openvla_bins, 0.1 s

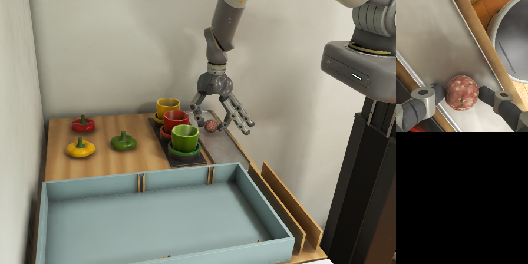R 44 -30 1305, -7 89 45, 95 20 -24, 42, tips 0 -34 176, 30 125 157, 0 31 178, -30 122 159. Camera 596, 7 -89 -45

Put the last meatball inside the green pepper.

128 128 128 128 128 128 40 128 128 128 128 128 128 128 128 128 128 128 128
